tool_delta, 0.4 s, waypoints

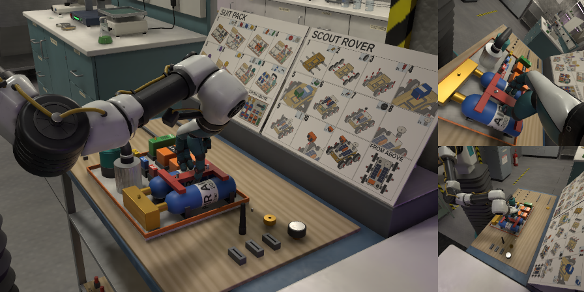R -58 464 897, 1 100 2, -52 -2 85, 32, tips 15 23 124, 24 70 126, 7 70 126, -10 40 62, -22 40 58. Base. Camera 535, 0 42 91, 100 0 0

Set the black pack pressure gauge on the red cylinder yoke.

R500501480t500500500i500499499m500501500r500500503l500500501 B500500500
